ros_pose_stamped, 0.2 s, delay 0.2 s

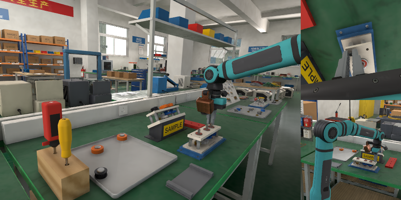R 528 -363 85, 0 1 -100, -94 34 0, 8. Camera 500 513 340, 36 -91 -19, -93 -37 4
pose: {position: {x: 0.5280, y: -0.3630, z: 0.0853}, orientation: {x: -0.572, y: 0.820, z: 0.002, w: 0.001}}
gripper: {position: 0.0079}

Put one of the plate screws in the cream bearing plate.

pose: {position: {x: 0.5283, y: -0.3626, z: 0.0859}, orientation: {x: -0.572, y: 0.820, z: 0.003, w: 0.001}}
gripper: {position: 0.0229}
